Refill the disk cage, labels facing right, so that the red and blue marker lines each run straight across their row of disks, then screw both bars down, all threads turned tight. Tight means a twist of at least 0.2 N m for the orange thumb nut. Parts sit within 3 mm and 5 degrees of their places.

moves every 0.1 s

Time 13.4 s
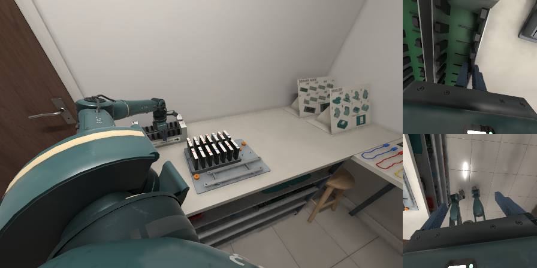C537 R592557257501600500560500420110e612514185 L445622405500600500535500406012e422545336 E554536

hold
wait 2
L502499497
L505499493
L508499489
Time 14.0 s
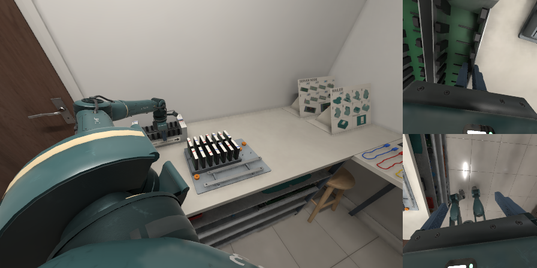C537 R593557257501600500560499420110e612514184 L446622404500600501535501406012e421545335 E554536

L511500485
L513499482
L514499481
L513498482
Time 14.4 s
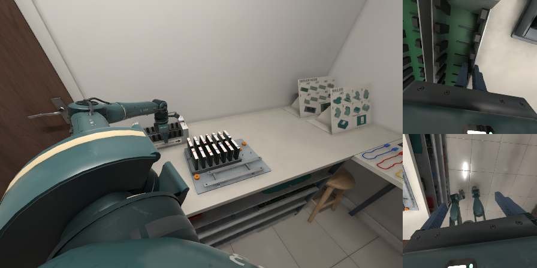C537 R593557256501600500560499420110e612514184 L448622400499600501534501406012e419546333 E554536

L512498483
L510497487
hold
hold
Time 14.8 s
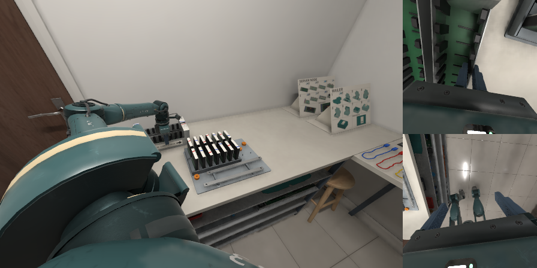C537 R592557257501600500560499420110e612514185 L450622396499600500534500406012e417546331 E554536

hold
L505497495
L506497494
L507497493
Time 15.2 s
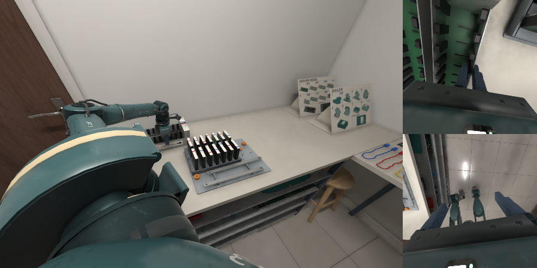C537 R592557257501600500560499420110e612514185 L451622396499600500535501406012e417546331 E554536

L506497494
L505497495
hold
hold
L505497496500500499520
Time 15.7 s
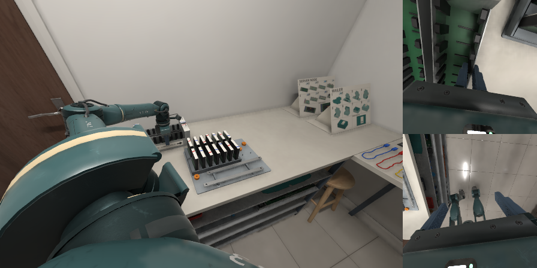C537 R592557257501600500560499420110e612514185 L451622395499600500535501406012e417546331 E554536

hold
hold
hold
hold
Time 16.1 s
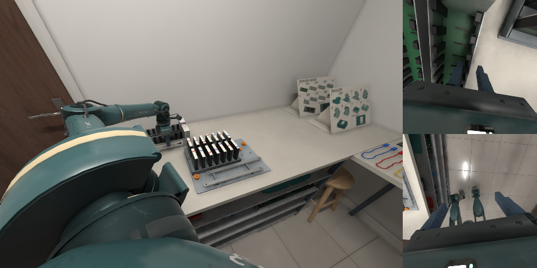C537 R592557257501600500560500420110e612514185 L452622395500600500535500406032e416547331 E554536

hold
L499495500
L499488500
L500475500
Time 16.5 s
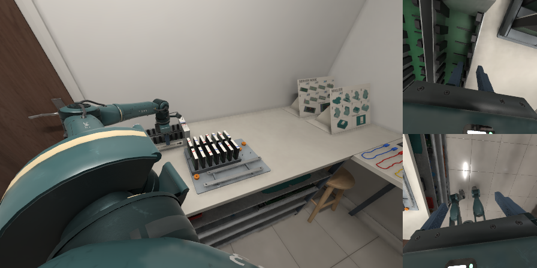C537 R592557257501600500560500420110e612514185 L452618395500600500535500406032e416547330 E554536

L501460500e496503496
L503454498499497500500e497505496
L508459493499491500500
L518471485500481501491
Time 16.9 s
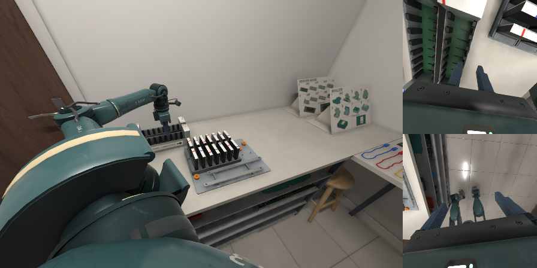C537 R592557257501600500560500420110e612514185 L455600393501600500544500410030e414548329 E554536

L529484474500468501500
L536493467499459500500
L539498465499455500500e501501501
L540502465499455500500e505501505
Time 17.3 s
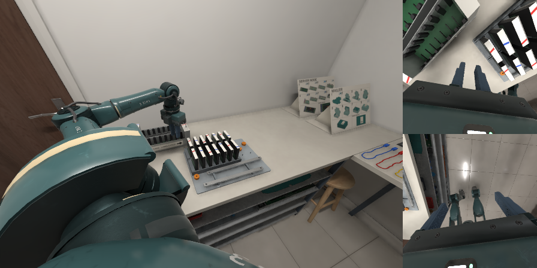C537 R592557257501600500560500420110e612514185 L470597379500600500587500451023e414548328 E554536

L541505465500455500500
L540509465500455500500
L538512465499456500500
L532512471499463499500
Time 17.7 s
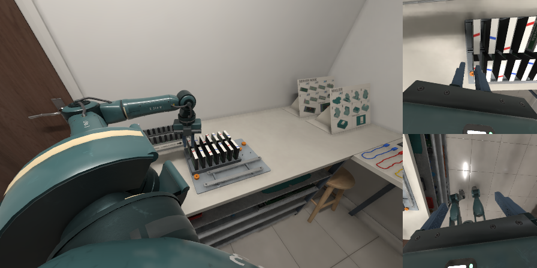C537 R592557257501600500560500420110e612514185 L487601364499600500599501513023e418546332 E554536

L523510480500473499500
L512506489500485500500
L504503496499494500500
L501501500
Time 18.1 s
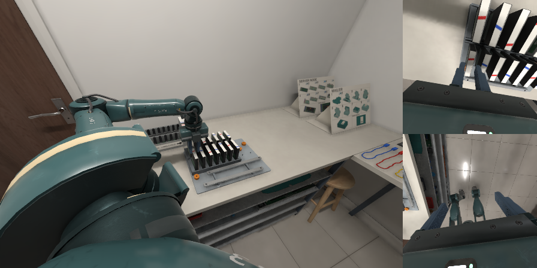C537 R592557257501600500560500420110e612514185 L492603359500600500595500532023e421544335 E554536

hold
hold
L500504500
L501509500501500500500
L500514500
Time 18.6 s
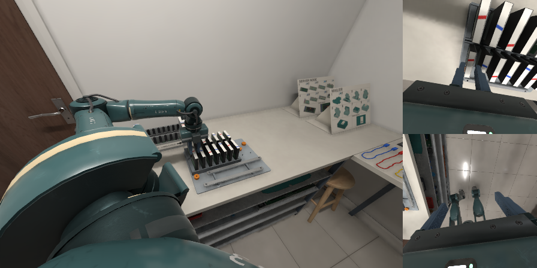C537 R592557257501600500560500420110e612514185 L492605360500600500595500532023e421544335 E554536

L500517500
L500515500
L500511501
hold
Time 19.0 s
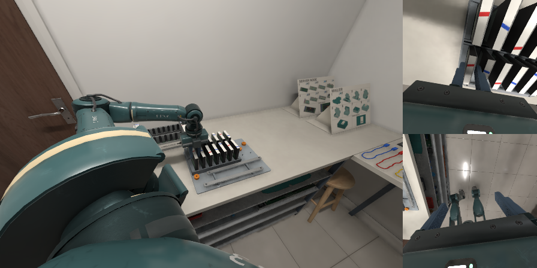C537 R592557257501600500560500420110e612514185 L492612360500600500595500532023e421544336 E554536

hold
hold
L500500500500500500477
hold
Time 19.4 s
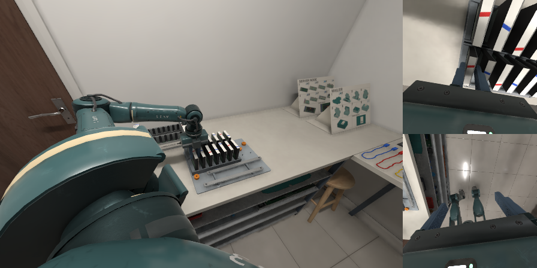C537 R592557257501600500560500420110e612514185 L492612360500600500595500532018e421544336 E554536

hold
hold
L500496500
L500488500
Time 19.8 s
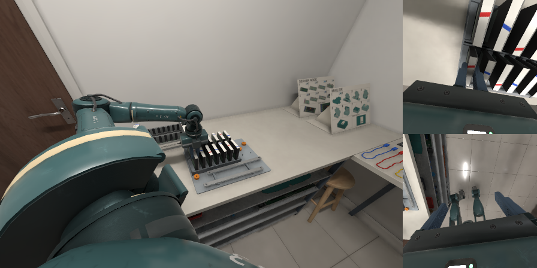C537 R592557257501600500560500420110e612514185 L492611360500600500595500532015e421544336 E554536

L501475500
L501460500e498504497
L500450499
L500447500
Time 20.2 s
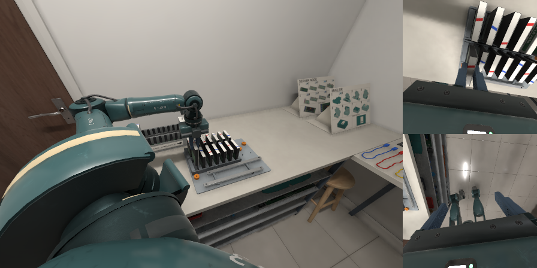C537 R592557257501600500560500420110e612514185 L492599360500600500595500532015e421545335 E554536

L499451502
L497458505
L490470515
L481481529
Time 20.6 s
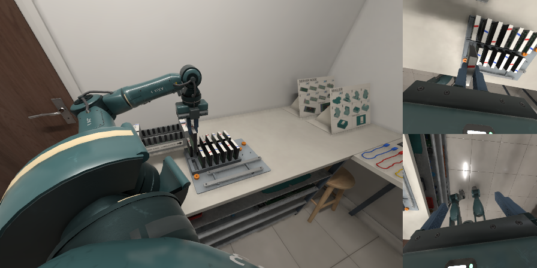C537 R592557257500600500560500420110e612514185 L490578363500600500595500532015e422543336 E554536

L474490539500499500500
L470496544500499500500
L470499545
L470500546
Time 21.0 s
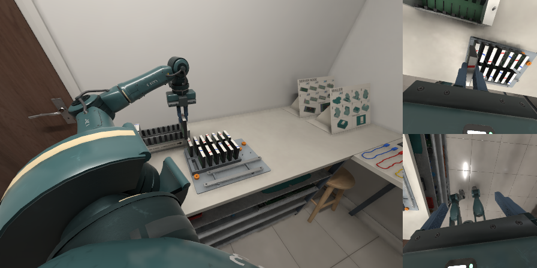C537 R592557257501600500560500420110e612514185 L478575381500600499594500533015e421543336 E554536

L470500546501499500500
L469500546
L471503543
L474508539
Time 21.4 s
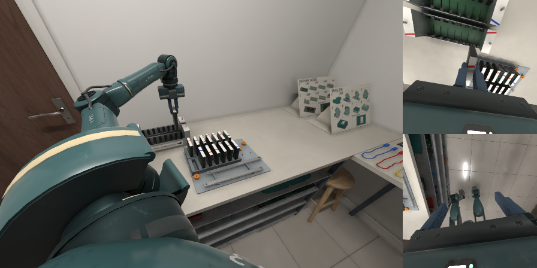C537 R592557257501600500560500420110e612514185 L465575400501600499594499534015e425541339 E554536

L482513529501499501500
L491516515
L497513506
hold
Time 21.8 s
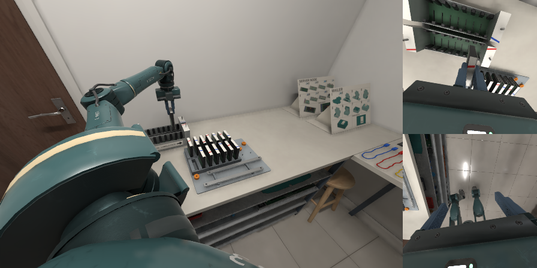C537 R592557257501600500560500420110e612514185 L459581408500600500594500535015e428540340 E554536

L500501500
hold
hold
L500504500
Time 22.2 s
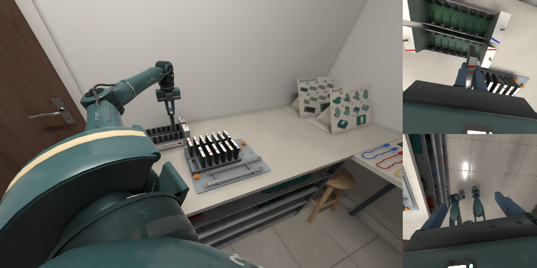C537 R592557257501600500560500420110e612514185 L459582408500600500594500535015e428540340 E554536

L499510500
L499520499
L498528499
L499532499
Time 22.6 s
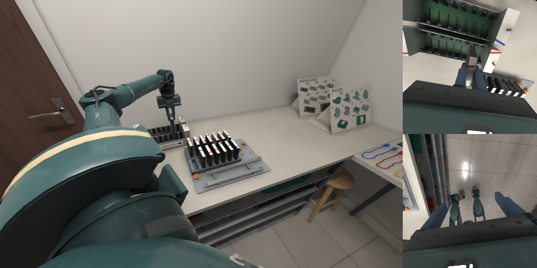C537 R592557257501600500560500420110e612514185 L459592408500600500594500535015e426541340 E554536

L500532500
L500529500
L500525500
L499524500
